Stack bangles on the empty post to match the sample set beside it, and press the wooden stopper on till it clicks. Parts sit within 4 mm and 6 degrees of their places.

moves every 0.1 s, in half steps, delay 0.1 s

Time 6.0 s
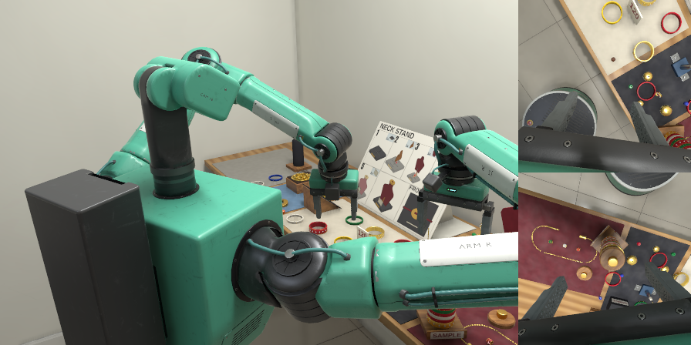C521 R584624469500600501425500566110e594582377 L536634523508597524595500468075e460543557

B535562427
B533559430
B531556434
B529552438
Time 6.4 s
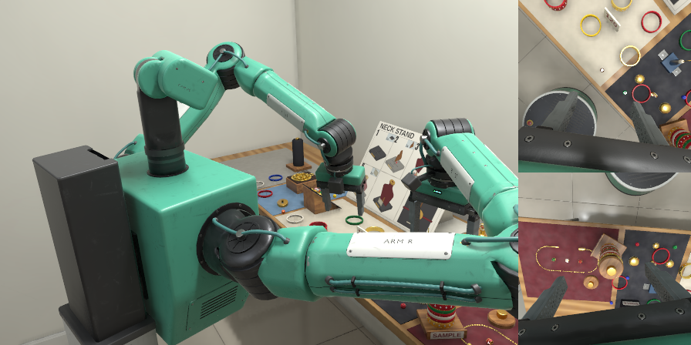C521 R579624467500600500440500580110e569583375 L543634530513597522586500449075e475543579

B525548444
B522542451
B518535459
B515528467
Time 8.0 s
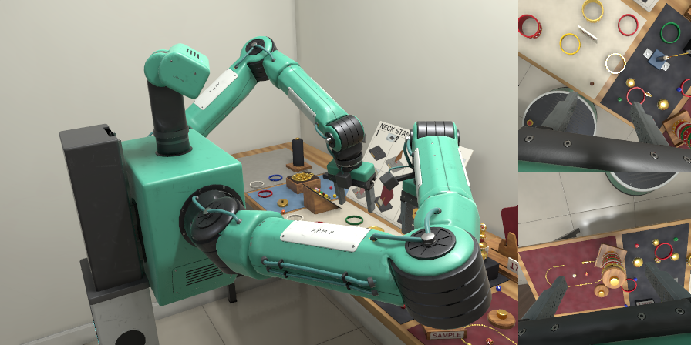C521 R572624466500600500456500590110e545582378 L551635535519596521575500434075e493543595

L539562524522500480500
L543564526527500477500
L545568526529502474500
L543570526528502473500e545540442
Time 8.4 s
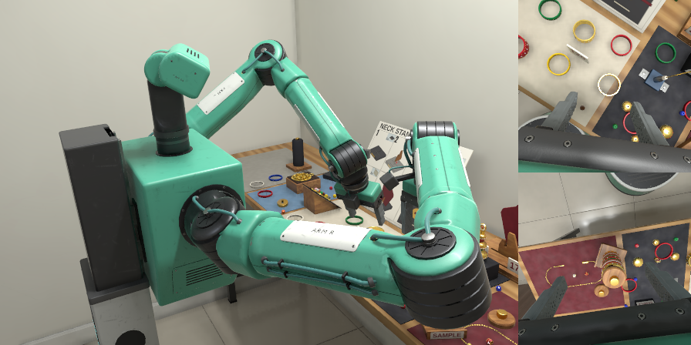C521 R573624466500600500456500590110e545582378 L560649540533587537574501433075e500546583

L543576526527502475500e555578474
L541582525522500480500e558610502
L529576520513500486500e546610520
L515560511e530588522
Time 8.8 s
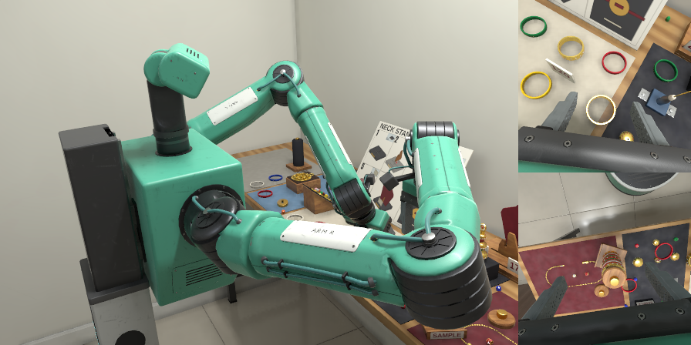C521 R573624466500600500456500590110e546582378 L569665545544575549574500433075e511565582

L503530503e514550515
hold
L496498501
hold
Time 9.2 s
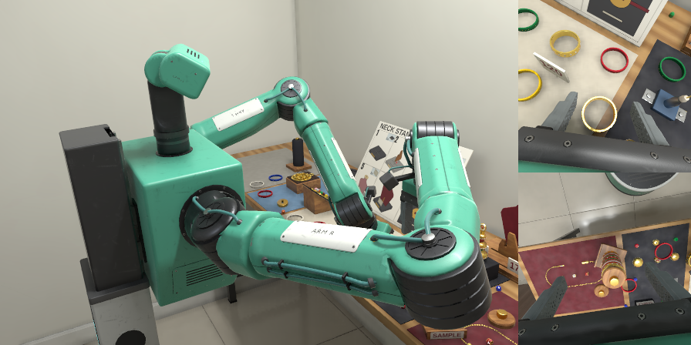C521 R572624465500600500456500590110e545583378 L569669545545574549574500433075e512571584

hold
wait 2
L496496501
hold
L497498503
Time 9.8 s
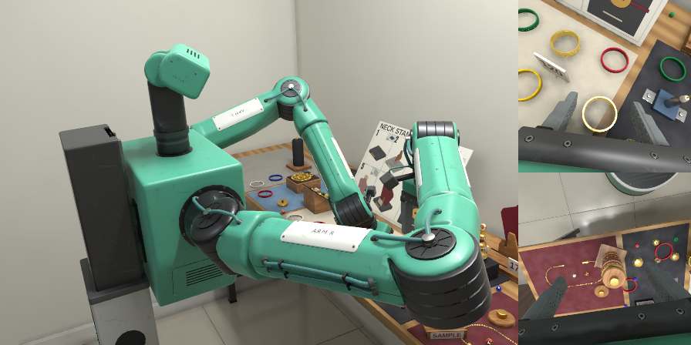C521 R573624466500600500456500590110e545583378 L569669545545574549574500433075e512570584

hold
hold
L496510499e505518505
L494522499e508532508
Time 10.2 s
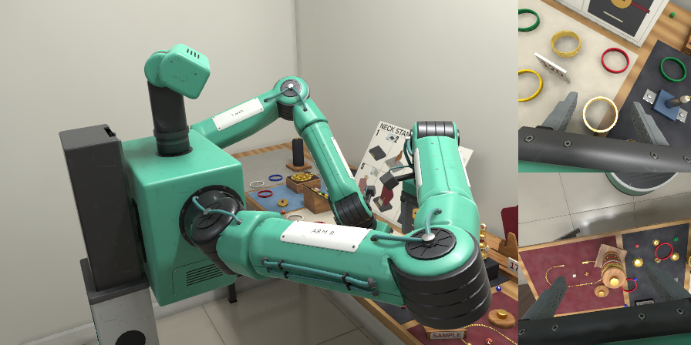C521 R573624466500600500456500590110e545582378 L569669545545574549574500433075e512571585

L494530501500500502500e511548512
L496532501e510546508
L496530501
L496524499
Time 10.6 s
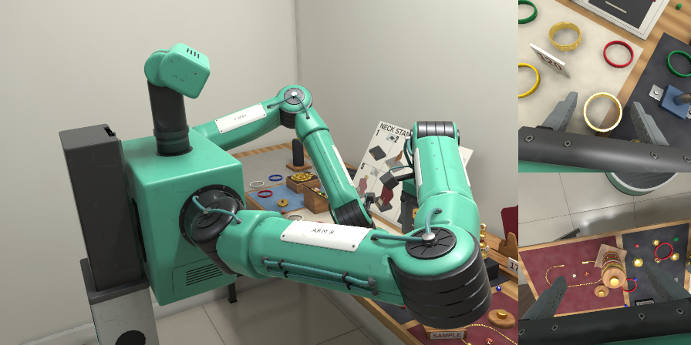C521 R573624466500600500456500590110e545582378 L568676545544575550574501433075e514579586

L498516499
L498510500
hold
hold
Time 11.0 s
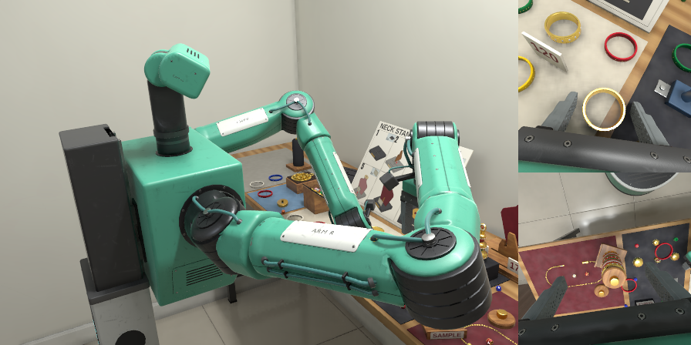C521 R573624466500600500456500590110e545582378 L568680545545575550574500433075e515581586

L496498501500500500479
hold
L498498500
hold
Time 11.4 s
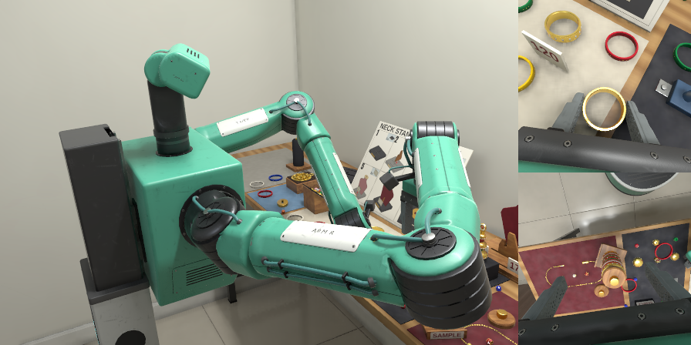C521 R573624466500600500456500590110e545582378 L568680545544575550574501433057e515581586

L498494500
L497470503
L496444509
L492424533
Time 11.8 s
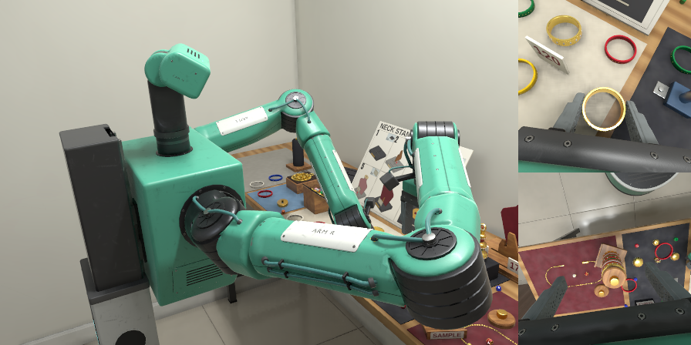C521 R573624466500600500456500590110e545582378 L568674546544575550574501433057e513578588

L484420562e461436553
L480428585
L476442594
L474452603
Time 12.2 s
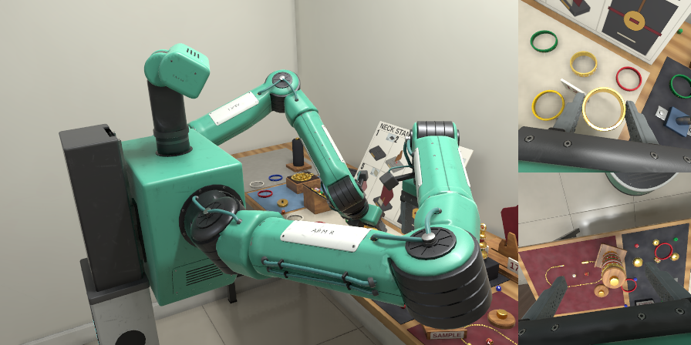C521 R572624466500600500456500590110e545582378 L565660561545575549574500433057e503565602

L475458607e435466580
L473464608e432470576
L473468608e428482577
L473474608e423512591
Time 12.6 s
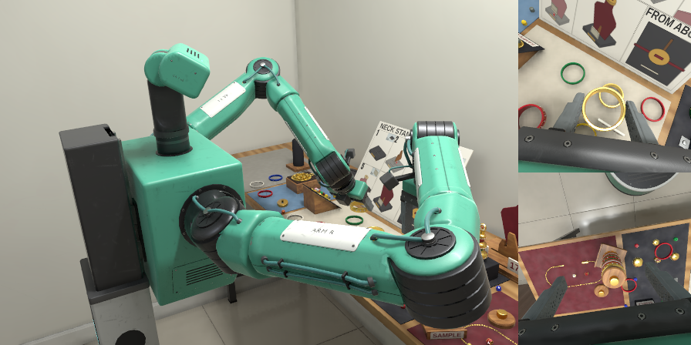C521 R573624466500600500456500590110e545582378 L560652583545574549574500433057e489559619

L474476611e418524594
L474478611e414536593
L472478612
L471482610e408536572
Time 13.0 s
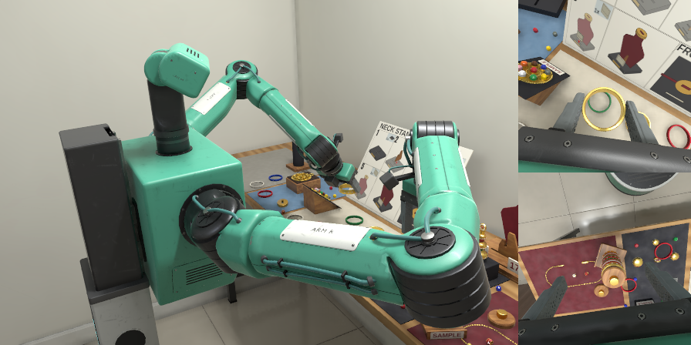C521 R573624466500600500456500590110e545582378 L555648607544575549574501433057e470565638

L473480609e406538564
L473484609e410532553
L474484611e412532546
L471486610e415542541
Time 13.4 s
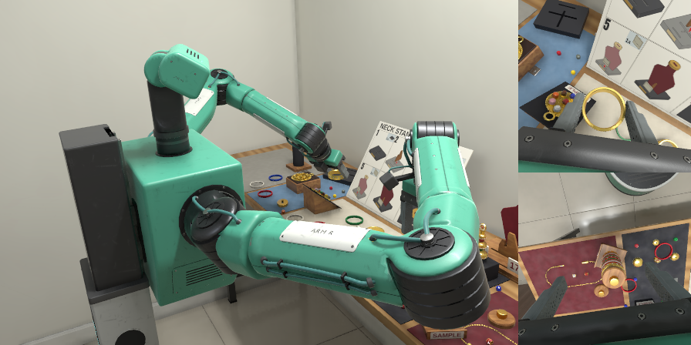C521 R572623466500600500456500590110e545583378 L550644630545575549574501433057e450572649

L472488612e419534532
L472488612e427522522
L474486611e434518516
L473488609
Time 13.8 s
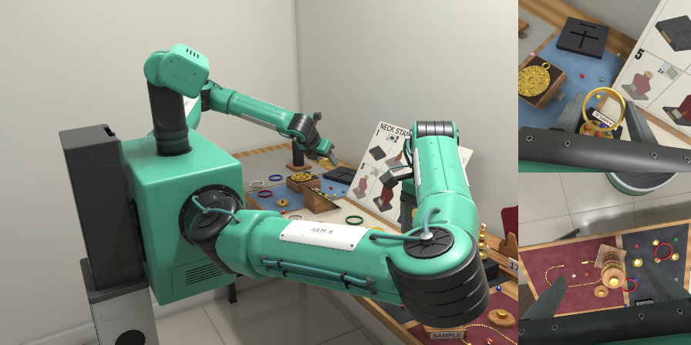C521 R572623466500600500456500590110e545583378 L544642653544575550574501433057e434577655

L473490609e444536514
L473490609
L472492612
L474492611
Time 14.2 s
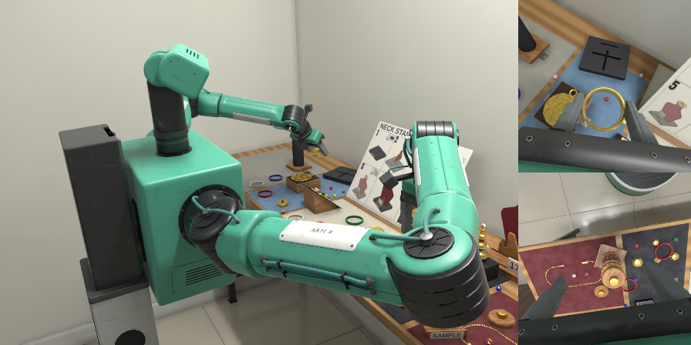C521 R572623466500600500456500590110e545583378 L539640677544575550574501433057e422584657

L473492609
L473492609e486506501
L473492609e490502500
L473494609e498504500
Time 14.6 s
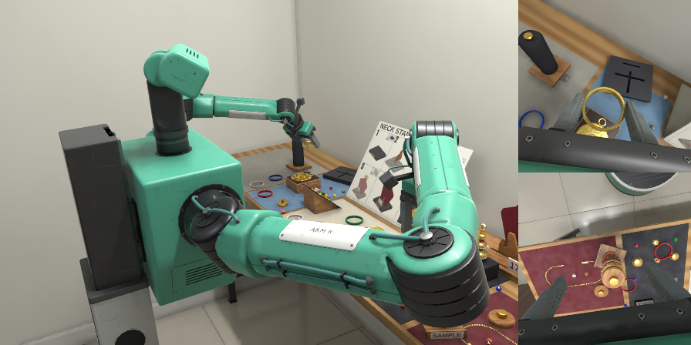C521 R572623466500600500456500590110e545582378 L534639700544575549574501433057e418586658

L473496609e504508501
L472496612e513508501
L473496609e521508501
L473498608e529510501
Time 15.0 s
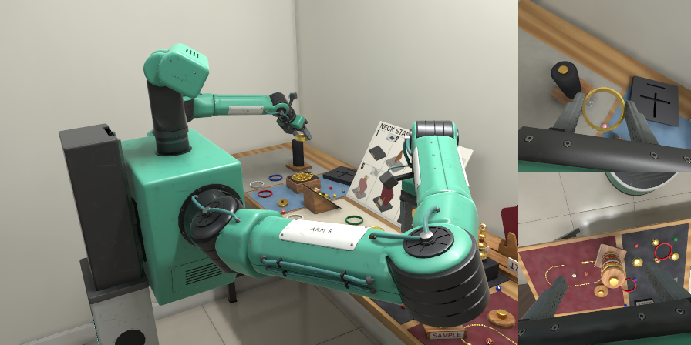C521 R572623466500600500456500590110e545583378 L529639724545575549574500433057e419588658

L474498603e537512501
L479500583e539512501
L484502560e535510500
L491500531
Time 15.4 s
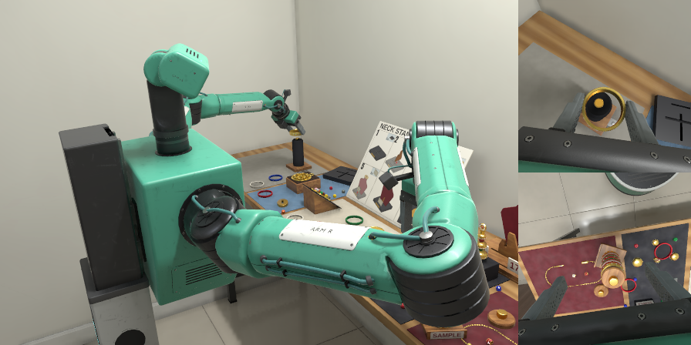C521 R572623466500600500456500590110e545583378 L525640742545575549574500433057e426590658

hold
L500496498
hold
hold
L505500495
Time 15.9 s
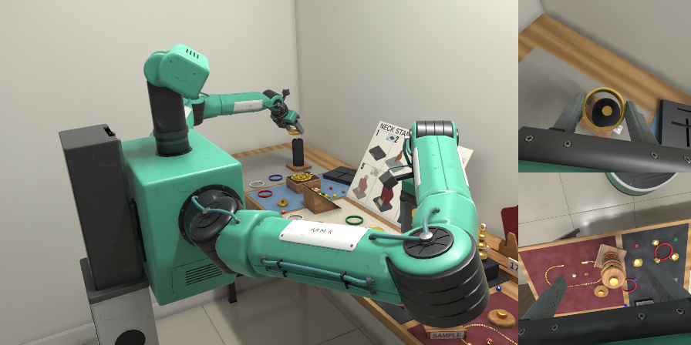C521 R572623466500600500456500590110e545583378 L525640743545575549574500433057e427590658

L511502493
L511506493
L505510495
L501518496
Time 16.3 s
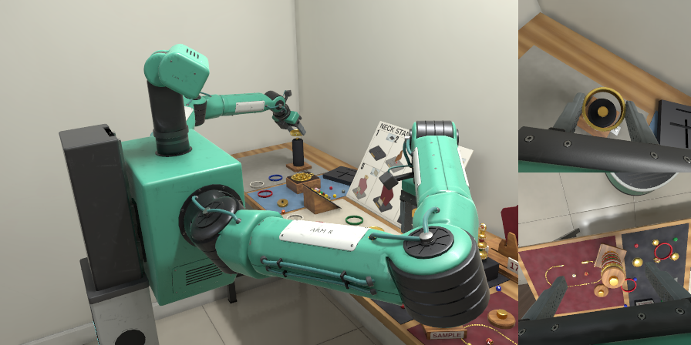C521 R572623466500600500456500590110e545583378 L527642743545575549574500433057e428591658

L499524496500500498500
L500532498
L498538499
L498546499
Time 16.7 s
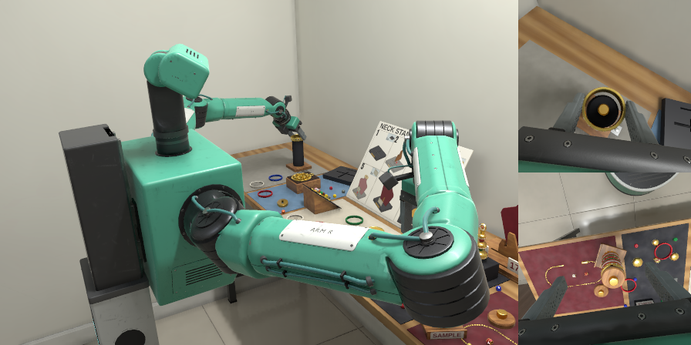C521 R572623466500600500456500590110e545583378 L527649743545574549574500433056e429593658

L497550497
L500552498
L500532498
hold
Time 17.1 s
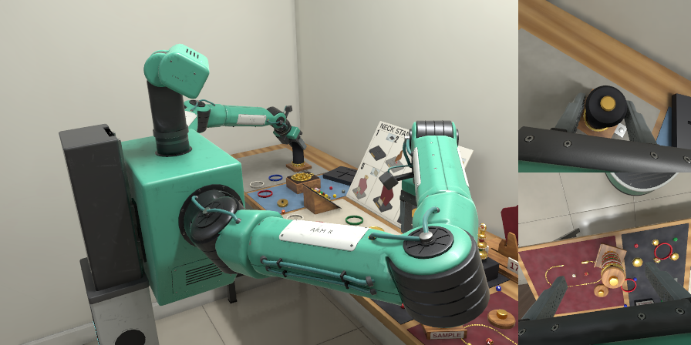C521 R572623466500600500456500590110e545583378 L527659743545575549574499433054e430597658

hold
R495512512497524505500 L484486477500500500521
R491526529497550511500 L468476454
R487532538497564515500 L458466430500502500500
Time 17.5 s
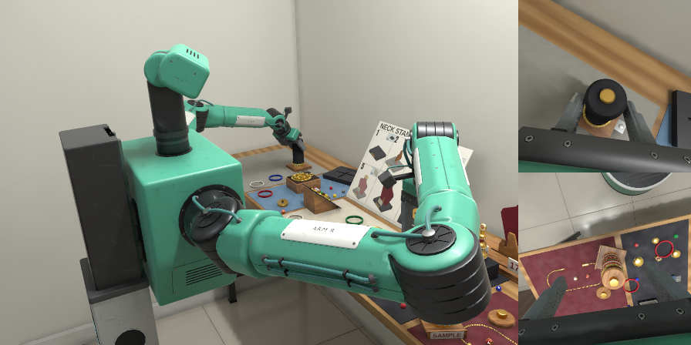C521 R572626469497600499472500596110e548582381 L524657738545574549574500433074e424595659

R487528538497566515500e527492535 L456464412500504500500
R489526538499566515500e522490530 L463462398500506500500
R489524540502566516500e518494524 L472466392500508500500
R491524539504568516500e514502517 L483470387498510500500
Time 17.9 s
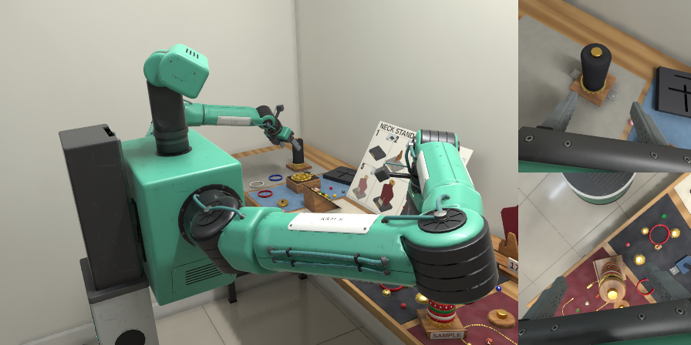C521 R569632478485599503519500598110e552581386 L516650719547574548572500430075e405594657

R491524539506568515500e511508512 L491474385498510500500
R491522537508568515500e505508505 L498478383500510500500
R493522539509568512465e502508500 L504480382500510500500
R493520539511568512500e499510496 L510482382498512500500
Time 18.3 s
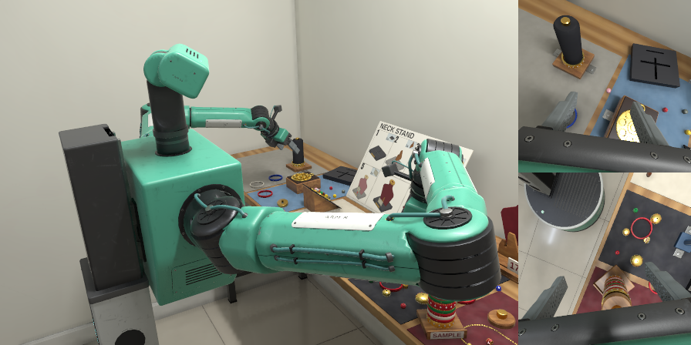C521 R568637486480597516564500577098e554582388 L515646696550574545567500425075e395596656

R495520538513566511500e498514492 L513484386498512500500
R495520538514568509500e495514489 L519486384500512500500
R497522538516568506500e493508489 L521490384500512500500
R499522537515568504500 L523492385498512500500
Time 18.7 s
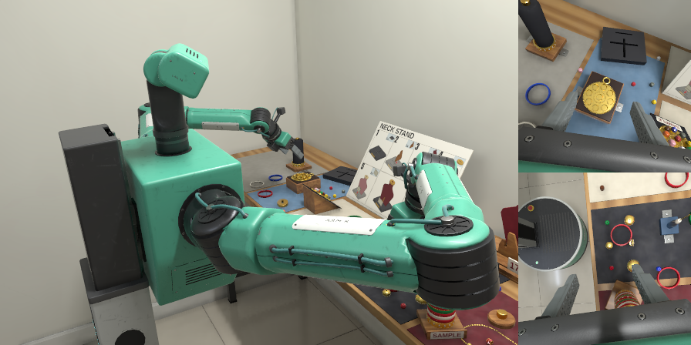C521 R567642495486593535592500538075e553584385 L519643672554574541560500420075e396595656

R501520537515566503500 L524492387498512500500
R501522537517568502500 L526494387500512500500
R500524535516568500500 L528492388500512500500e555472507
R502524533516568498500 L530494388500512500500
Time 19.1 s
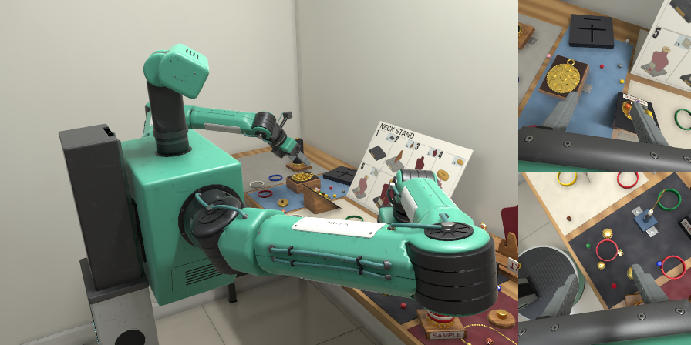C521 R568647503505588548600500491075e553585385 L524642649557574536553500415075e404591657

R503524530516568496500 L531494390500512500500
R503530530515568494500 L531498390498512500500e581470501
R503532528515568492500 L533496389498510500500
R504532526514568488500e548518569 L533496389500510500500
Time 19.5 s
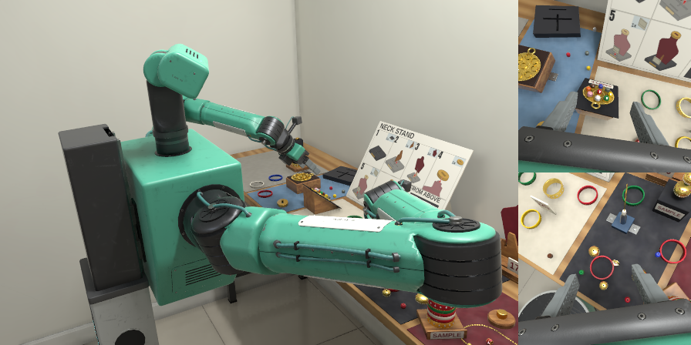C521 R568653509531582548584500446075e558587392 L531642626559574531547500412075e420585657

R504536526512566489500e554524586 L533494389500512500500
R504544526510560489500e553536600 L531496390500512500500
R501552522508552490500e547548600 L529496390500510500500
R500556516506532492500e532546571 L528494388500510500500
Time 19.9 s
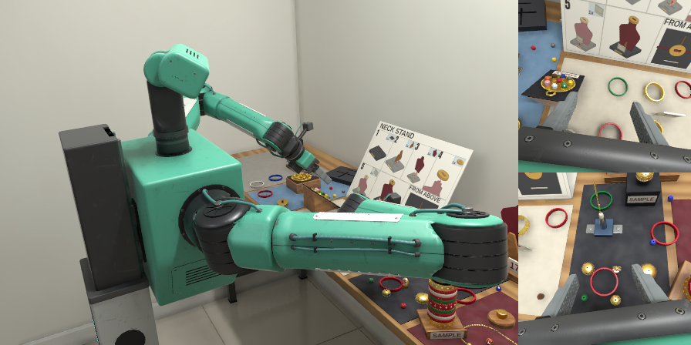C521 R569663514555576535554500416075e568594411 L538641603561574527540500408075e441579654

R498550509e515534537 L528492388500510500500
R496530501 L524494389500510500500
R498510499 L521490392500508498500
L514492414500506498500e576486457
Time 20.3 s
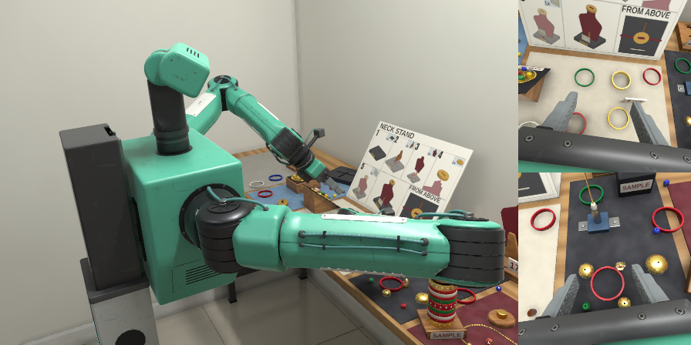C521 R569670516558574533549500413075e570599416 L543640580563574523534500406075e463575645

L509494436500506500500e554486466
L504494466
hold
hold
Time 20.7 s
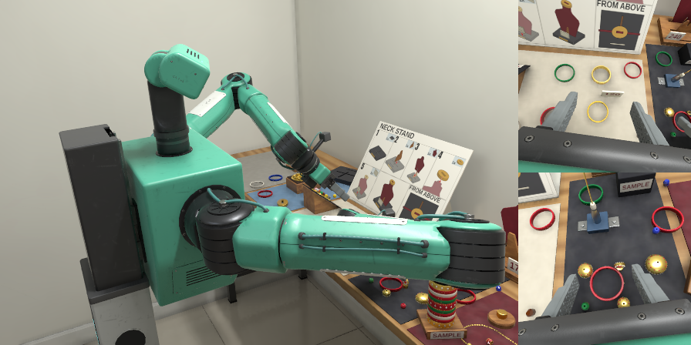C521 R569670516558574533549500413075e570599416 L545639571563574521531501405075e471573640

hold
hold
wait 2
R496496499 L498498499
hold
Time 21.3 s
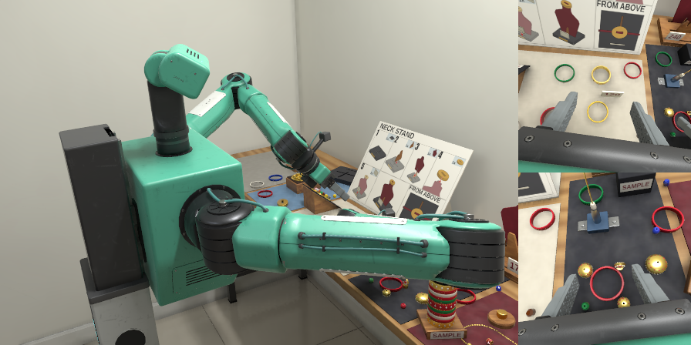C521 R569670515558574533549500413075e570599416 L545639571563574521531500405075e471573640

hold
hold
R500510502
R503520503500502498500
R503528503
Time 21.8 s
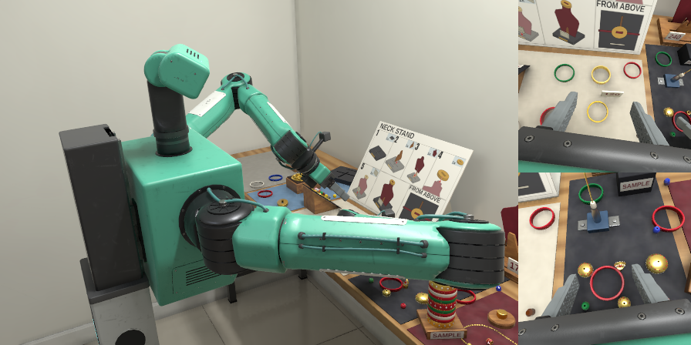C521 R570672516558574533549500413075e571601417 L544639571563574521531500405075e471573640

R501530504
R499528502e503514512
R498524500
R498516500
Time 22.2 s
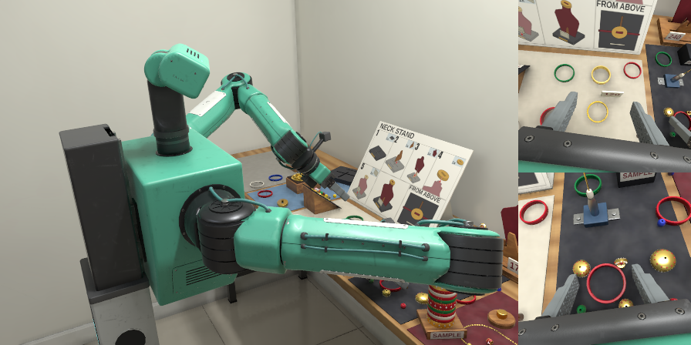C521 R570678516559574532548500413075e571604419 L545639571563574521531500405075e471573640

R498510500
hold
hold
R498498499500500500480
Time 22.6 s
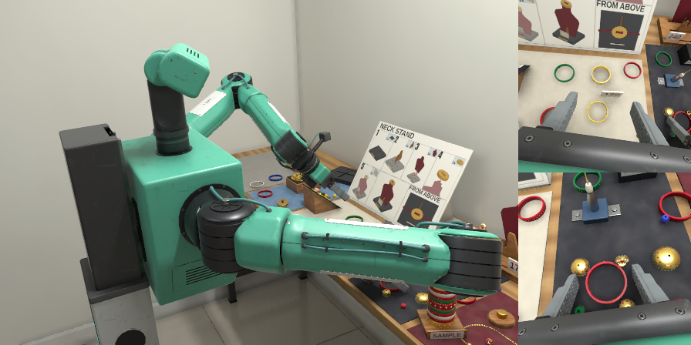C521 R570679517559574532548500413075e571605419 L545639571563574521531500405075e471573640

hold
hold
hold
hold
R492494502
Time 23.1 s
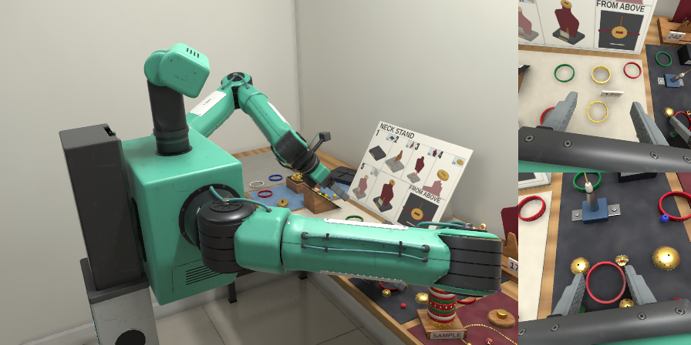C521 R570679516559574532549500413056e571605419 L545639571563574521531500405075e471573640

R486488503
R488468503
R495448505e500468500 Le500504500
R506426517500498500500e500452502
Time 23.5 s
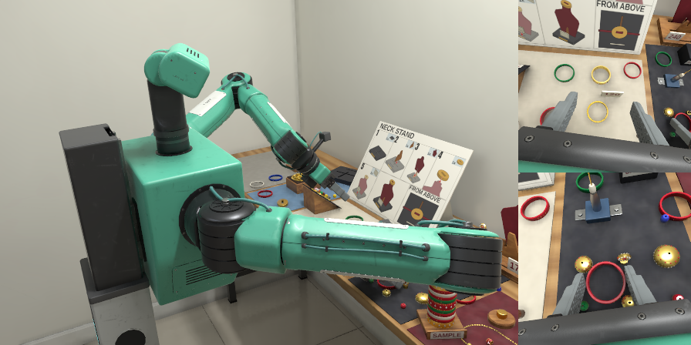C521 R568675517559574532549500413056e571602419 L545639571563574521531500405075e471573640

R514414532500494500500e500442508
R519408545500488500500e498440511
R523412552500484500500e497444513
R524414558500482500500e497450515
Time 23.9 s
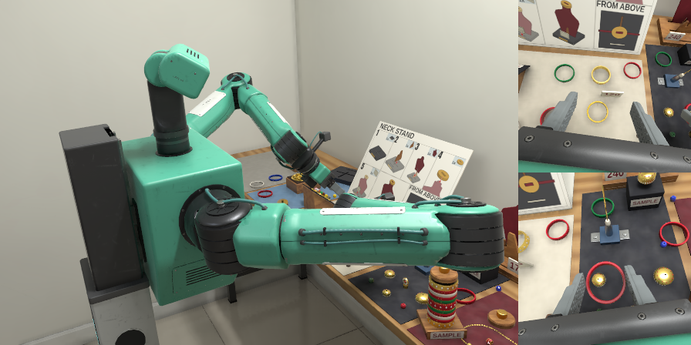C521 R572658524557574536554500416056e571590421 L545639571563574521531500405075e471573640

R525414562500480500500e498454517
R527416561500478500500e496452517
R527420561501478498500e495458524
R525420562501480498500e496462528
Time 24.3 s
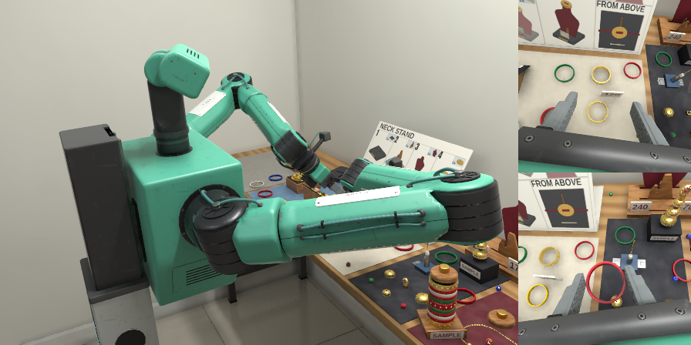C521 R577640537551575543565500424056e570580425 L545639571563574521531500405075e471573640

R524424556500482500500e496466528
R519436545500486500500
R513454530502492500500
R506476515502496500500
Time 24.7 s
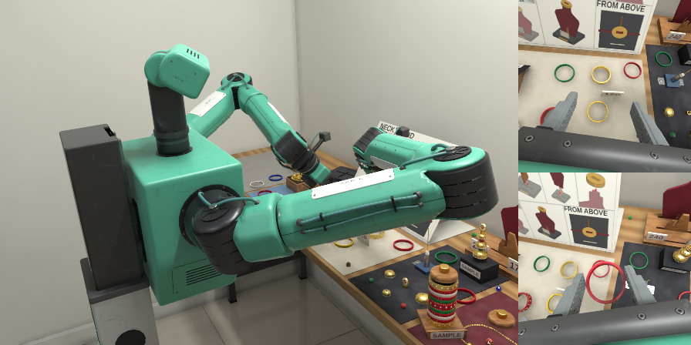C521 R582626547546574549574499432056e570574429 L545639571563574521531500405075e471573640

hold
hold
hold
B500502500
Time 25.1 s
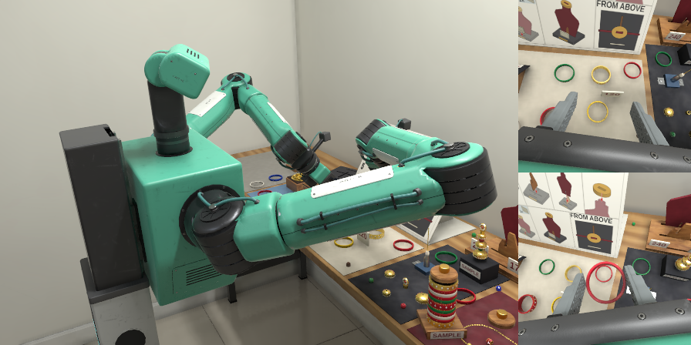C521 R583624549545574550574500433056e570574430 L545639571563574521531500405075e471573640

B501508500
B503516500
B504525500
B505534500
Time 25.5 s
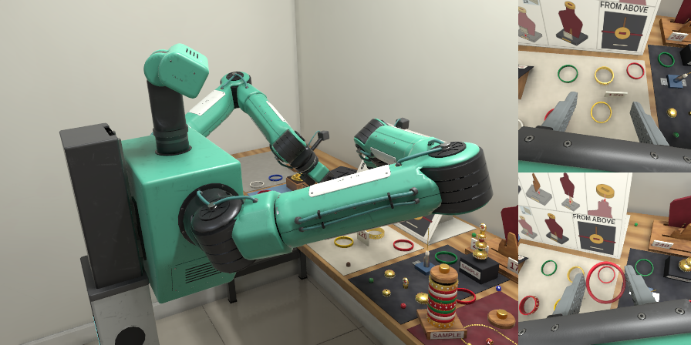C521 R581625554545574550574500433056e568574435 L543639576563574521531501405075e469573646

B506542499
B507549499
B508555499
B509560499
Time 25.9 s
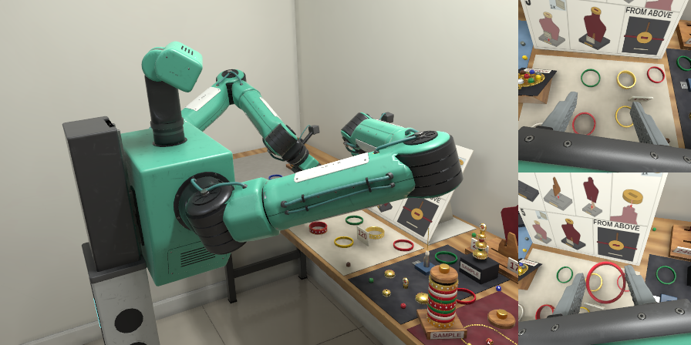C521 R575625573545574550574500433056e562574454 L537639595563574521531500405075e463573665

B510565499
B510568500
B510570500
B511572499
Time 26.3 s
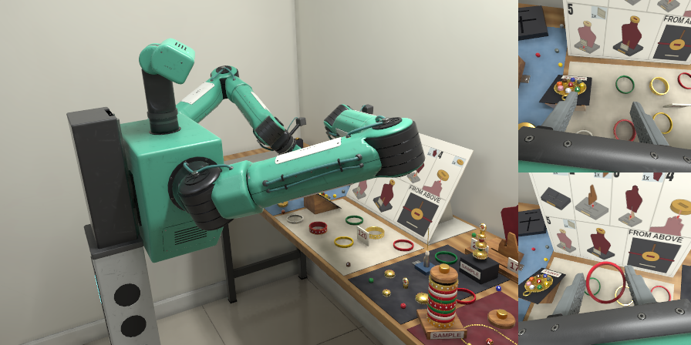C521 R567625600545574550574500433056e553574481 L529639622563574521531500405075e455573692

B511572499
B510571499
B510570500
B510567499
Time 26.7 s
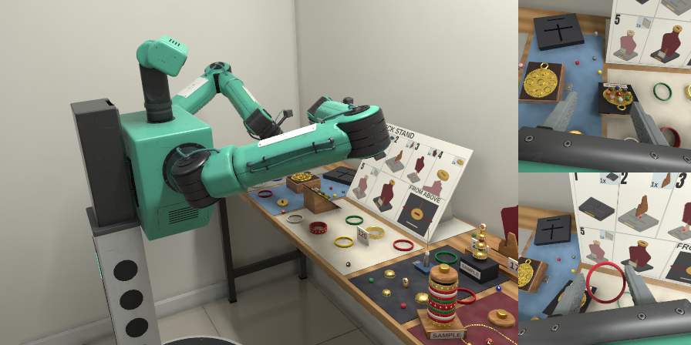C521 R558625628546574550574500433056e544574509 L520639651564574521531500405075e447573721

B509562500
B508556499
B508550500
L499498494500500500500 B507544499
